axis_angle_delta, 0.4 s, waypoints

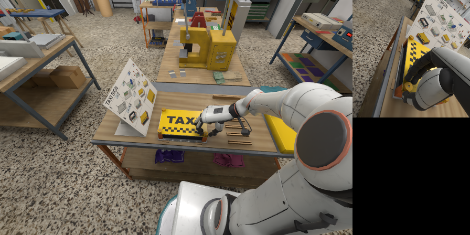R 434 93 96, 0 5 -100, 14 99 5, 29, tips 21 42 176, 33 91 178, 9 93 178, -14 57 94, -30 56 84. Base. Head 11 51. Camera 16 171 708, 62 13 -78, 20 -98 0

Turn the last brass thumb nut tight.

position: -0.1 0.1 -0.2; rotation: 0.02 -0.02 1.00 22.2; gripper: 2.1; thumb: 0.1 0.4 0.0; index: 0.0 -0.5 0.0; middle: 0.0 -0.6 -0.1; ring: 0.0 0.0 -0.1; little: 0.0 0.0 0.0
base: 0.0 0.0 0.0
